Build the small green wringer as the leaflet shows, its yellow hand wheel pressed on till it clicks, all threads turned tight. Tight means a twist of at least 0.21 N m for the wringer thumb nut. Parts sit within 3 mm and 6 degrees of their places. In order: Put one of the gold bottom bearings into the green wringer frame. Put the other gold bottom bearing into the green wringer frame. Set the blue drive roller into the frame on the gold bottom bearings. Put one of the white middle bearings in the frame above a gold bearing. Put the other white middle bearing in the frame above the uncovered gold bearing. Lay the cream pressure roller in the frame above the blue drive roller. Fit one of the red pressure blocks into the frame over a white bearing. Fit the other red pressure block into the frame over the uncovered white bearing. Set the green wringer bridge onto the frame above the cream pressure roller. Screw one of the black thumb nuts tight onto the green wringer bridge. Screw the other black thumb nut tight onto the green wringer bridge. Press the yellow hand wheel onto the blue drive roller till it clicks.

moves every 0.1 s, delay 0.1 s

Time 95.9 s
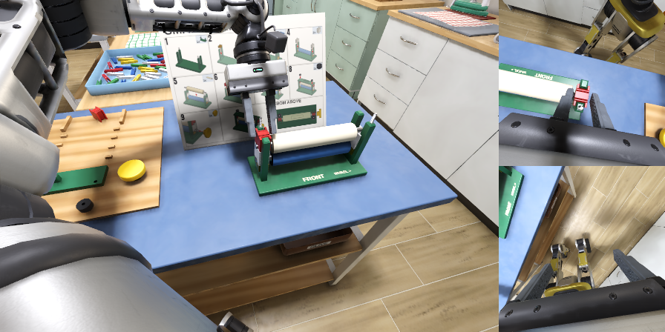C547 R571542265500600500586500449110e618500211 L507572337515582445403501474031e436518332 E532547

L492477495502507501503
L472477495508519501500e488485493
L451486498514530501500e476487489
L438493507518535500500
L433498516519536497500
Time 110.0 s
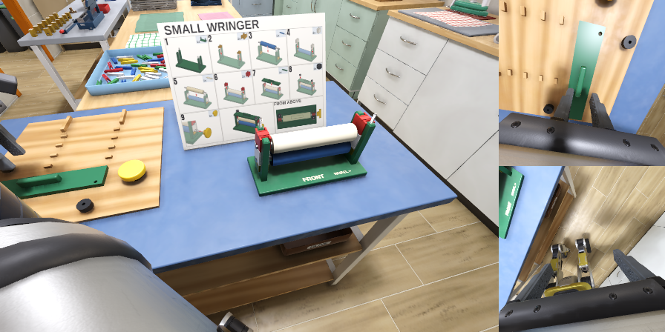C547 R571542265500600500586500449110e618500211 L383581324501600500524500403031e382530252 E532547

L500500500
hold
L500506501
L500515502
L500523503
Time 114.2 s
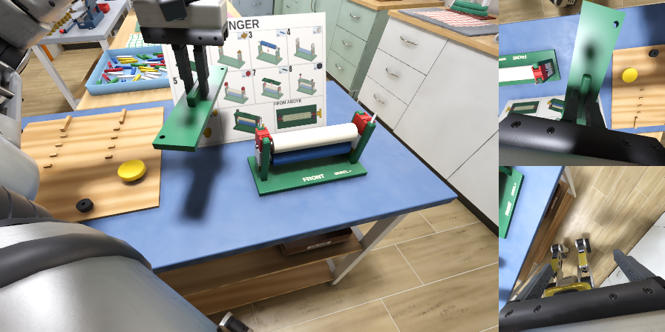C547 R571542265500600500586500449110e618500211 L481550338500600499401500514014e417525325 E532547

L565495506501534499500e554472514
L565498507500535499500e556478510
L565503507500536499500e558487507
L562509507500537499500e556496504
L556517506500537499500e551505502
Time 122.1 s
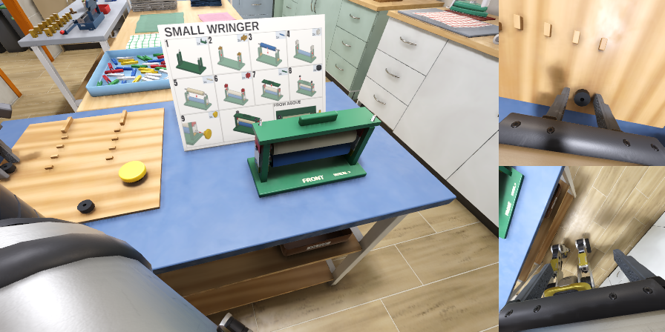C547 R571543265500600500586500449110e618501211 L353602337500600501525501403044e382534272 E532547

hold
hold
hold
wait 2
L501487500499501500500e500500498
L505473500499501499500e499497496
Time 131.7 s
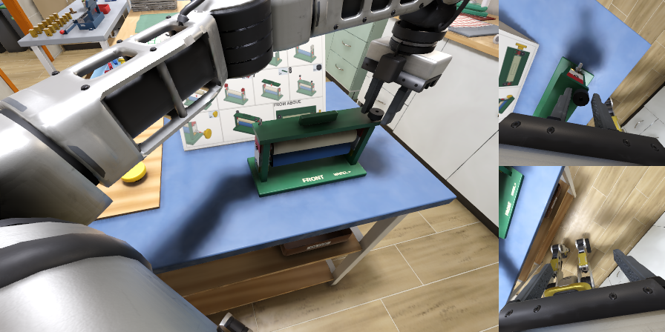C547 R571543265500600500586500449110e618501211 L564567346500600500556500417036e496523324 E532547

L500500501500465500500
L500499500500452500500
L500499499500446500500
L500500500499444500500
L500500500499444499500
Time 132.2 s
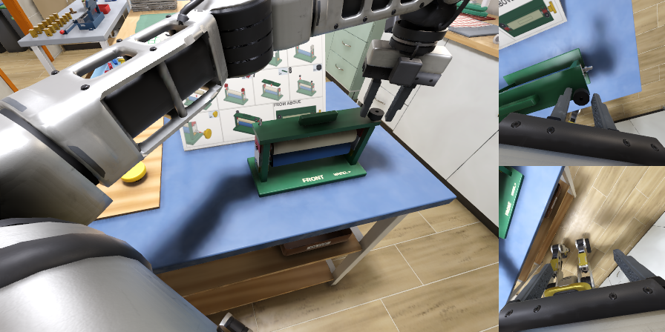C547 R571543265500600500586500449110e618501211 L564567346500600500598500480036e496523324 E532547

L500500500500444500500
L500500500500444500500
L501500500500444500500
L500500501500444500500
L500500500500444500500
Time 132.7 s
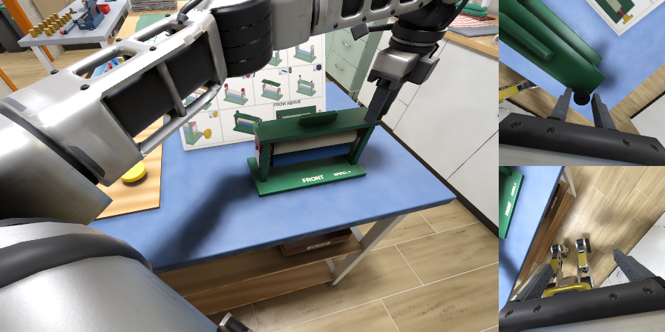C547 R571543265500600500586500449110e618501211 L564567346501600500568500573036e496523324 E532547

L500500500500444500500
L500500500500444500500
L500500500499444500500
L500500500499444500500
L500500500500443500500
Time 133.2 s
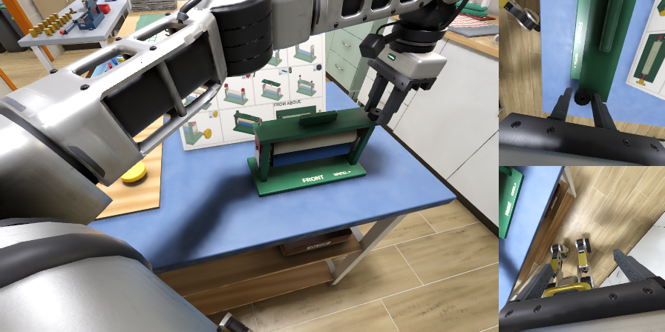C547 R571543265500600500586500449110e618501211 L564567346501600500472501596036e496522324 E532547

L500500500500444500500
L500500500500444500500
L500500500500444500500
L500500500499444500500
L500500500499444500500
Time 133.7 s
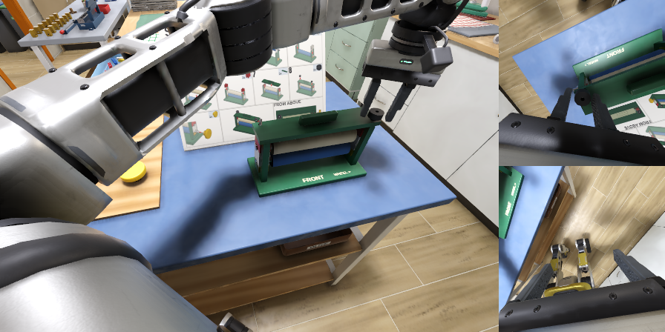C547 R571543265500600500586500449110e618501211 L564567346501600500403501526036e496522324 E532547

L500500500500444500500
L500500500500444500500
L500500500500444500500
L500500500499444500500
L500500500499444500500
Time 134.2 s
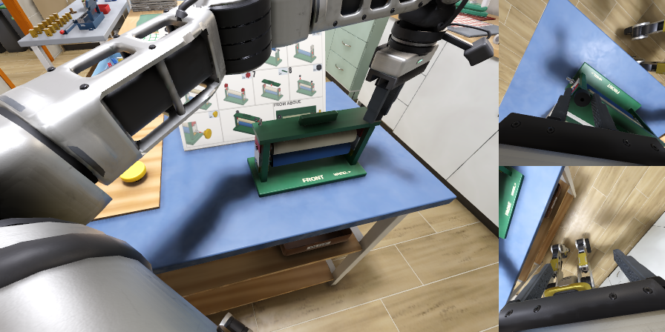C547 R571543265500600500586500449110e618501211 L564567346501600500428501431036e496522324 E532547

L500500500500445500500
L500500500500455501500
L500500500499468500500
L500500500499483500500
L500500500500494500500
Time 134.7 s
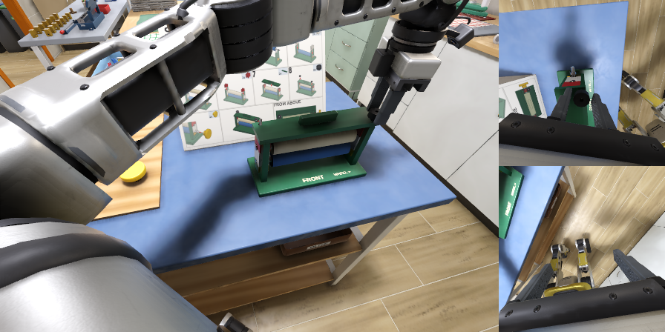C547 R571543265500600500586500449110e618501211 L564567346501600500499500400036e496521323 E532547

hold
L500500500500500500477
hold
hold
hold
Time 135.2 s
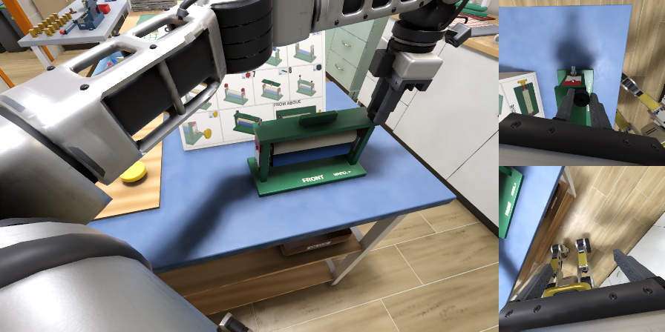C547 R571543265500600500586500449110e618501211 L564567346500600500501500400027e496521323 E532547

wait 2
L500500500500512500500
L500500500500525500500
L500500500500539500500
L500500500500549500500
L500500500500555500500
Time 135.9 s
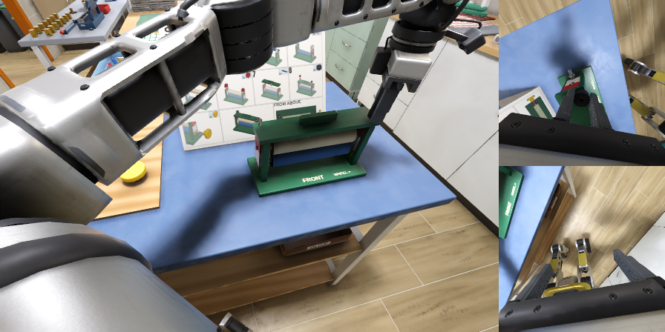C547 R571543265500600500586500449110e618501211 L564567346500600500460500409027e496521323 E532547

L500500500500556500500
L500500501501556500500
L500500501501556499500
L500500501501556499500
L501500501501556499500
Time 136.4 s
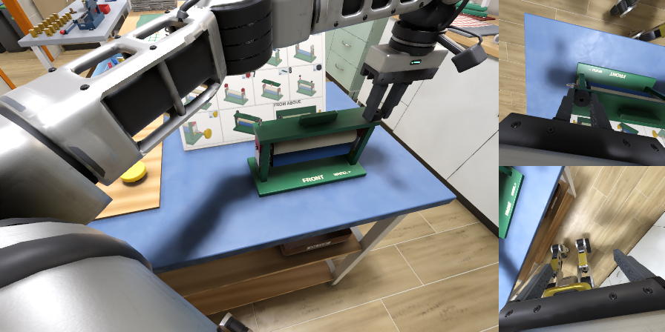C547 R571543265500600500586500449110e618501211 L564567346500600500401500487027e496522324 E532547

L501500501500556499500
L502500501500556499500
L502500501500556499500
L502500501500556499500
L502500501500557499500
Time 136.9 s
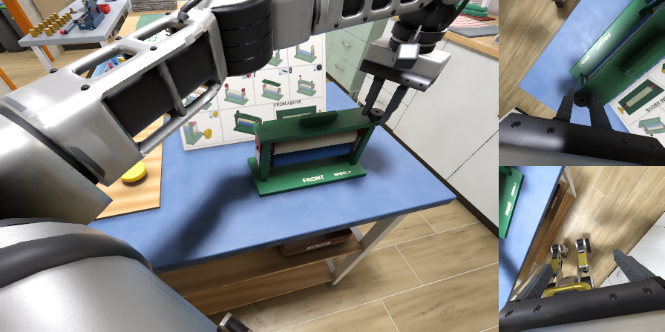C547 R571543265500600500586500449110e618501212 L563567346500600500437500578027e496522324 E532547

L502500500500557499500
L503500500500556499500
L503500500500556499500
L503500500500556499500
L503500499500556499500
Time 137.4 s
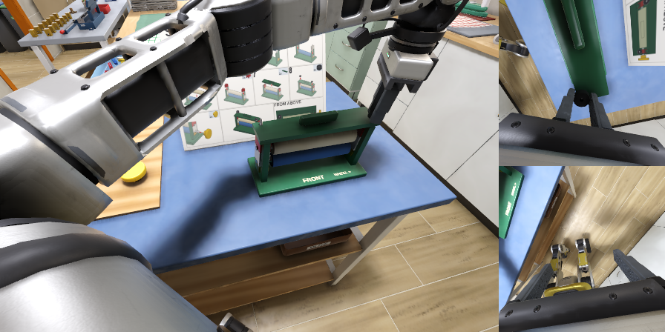C547 R571543265500600500586500449110e618501211 L563567347500600500534500594027e496522324 E532547

L503500499500557499500
L502500499499557499500
L502500498499556499500
L502500498500556499500
L502500498500557499500
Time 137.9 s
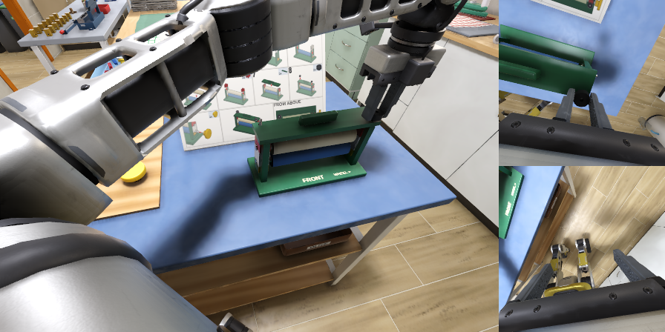C547 R571543265500600500586500449110e618501211 L563567347500600500598500519027e496523324 E532547

L501500498500557500500
L501500498500556500500
L501500498500554500500
L501500498500545500500
L500500498500533500500
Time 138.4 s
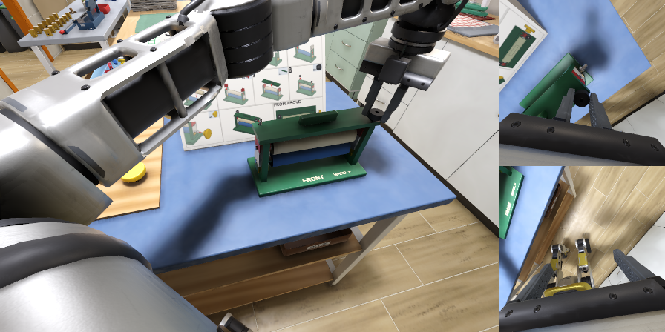C547 R571543265500600500586500449110e618501211 L564567347500600500569500428027e496523323 E532547

L500500499500518500500
L500500499500507500500
hold
hold
L500500499500497500510
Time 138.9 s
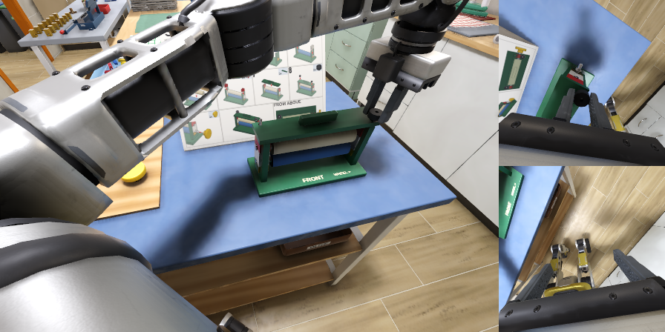C547 R571543265500600500586500449110e618501211 L564567347500600500551500414027e496523323 E532547

L500500499500493500509
L500500499500487500500
L500500500500479500500
L500500500500465500500
L500500500500452500500
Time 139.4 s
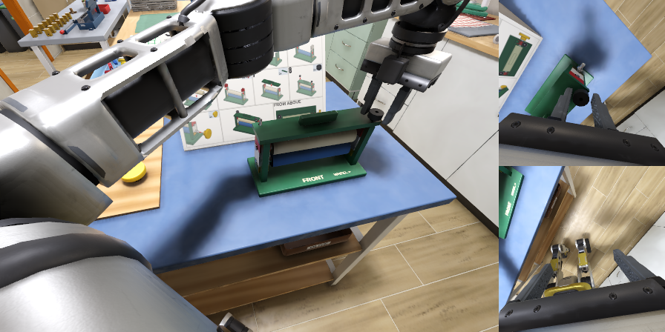C547 R571543265500600500586500449110e618501211 L564567346500600500571500429036e496523323 E532547

L500500500500446500500
L500500500500444500500
L500500500500444499500
L500500500500444499500
L500500501499444500500
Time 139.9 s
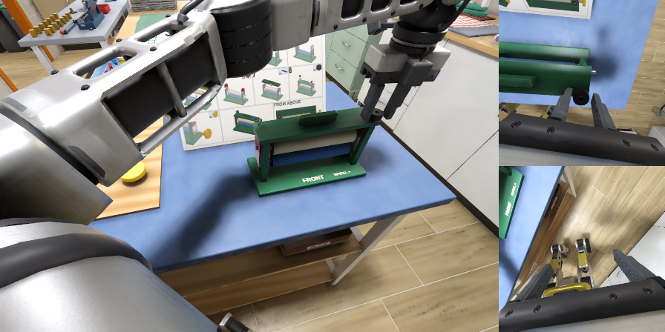C547 R571543265500600500586500449110e618501211 L564567346501600500598499521036e496523324 E532547

L500500500499444500500
L500500500500444500500
L499500500500444500500
L500500500499443500500
L500500500499443500500
